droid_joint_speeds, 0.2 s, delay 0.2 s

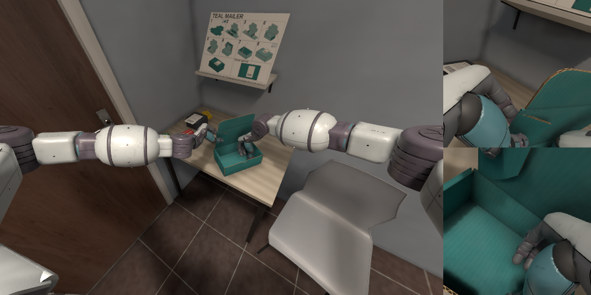R joints 108 18 -106 76 82 -49 16, 791 65 811, -18 -17 -97, 67 70 -25, 47, tips 21 24 153, 30 92 154, 6 92 154. L joints 90 64 -90 117 1 -44 145, 762 212 932, 50 -61 -62, -83 -55 -11, 0, tips 22 -41 152, 27 -63 153, 9 -56 78. Torso joints 462. Base. Head 18 44. Camera 199 24 1425, 69 22 -69, 30 -95 0

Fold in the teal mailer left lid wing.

[0.00, 0.00, 0.00, -0.01, 0.00, 0.00, 0.00, 0.52, 0.000, 0.000, 0.000, 0.000, 0.000, 0.000, 0.000, 0.000, 0.000, 0.11, 0.02, -0.02, -0.11, 0.50, 0.22, -0.08, 1.00, 0.003, -0.018, -0.008, 0.001, 0.014, -0.009, 0.000, 0.000, 0.000, 0.000, 0.000, 0.000, 0.00, 0.00, 0.00]
